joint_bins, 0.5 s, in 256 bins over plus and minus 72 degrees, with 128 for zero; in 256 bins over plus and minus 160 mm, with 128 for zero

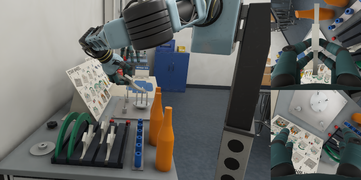R joints 88 18 -88 88 -93 91 99, 476 -20 294, 0 0 -100, -87 50 0, 112, tips 19 -66 131, 19 66 131, -19 66 131, -19 -66 131. L joints 10 76 -24 114 116 -77 -88, 337 231 240, -22 -66 -72, 25 67 -70, 3, tips 19 10 129, 19 -10 130, -19 -10 130, -19 10 130. Torso joints 856. Base. Camera -78 879 426, 47 -83 -29, -86 -50 4

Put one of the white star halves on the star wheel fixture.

124 113 124 122 125 124 101 255 128 128 128 128 128 128 128 128 128 128 128 128 117 116 131 122 142 149 129 0 128 128 128 128 128 128 128 128 128 128 128 128 128 128 128 128
